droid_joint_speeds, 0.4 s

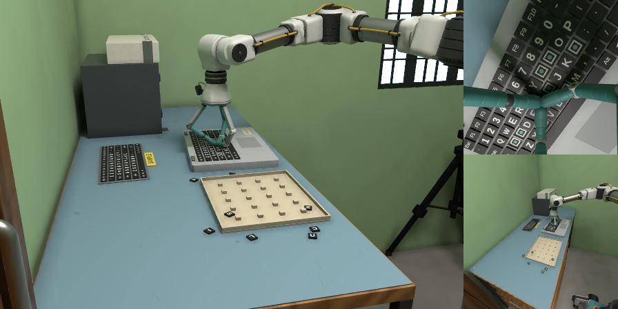R joints 108 65 -111 94 94 -80 -151, 599 -468 2, 1 0 -100, -100 3 -1, 0, tips 0 -5 166, 5 3 167, -6 4 167. Torso joints 284. Base. Camera 796 733 415, -19 -93 -33, -98 20 0

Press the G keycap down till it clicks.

[-0.03, -0.01, 0.00, -0.03, 0.00, 0.03, -0.02, 1.00, 0.000, 0.000, 0.000, -0.003, -0.002, -0.001, 0.003, -0.002, -0.001, -0.001, 0.000, 0.000, 0.000]
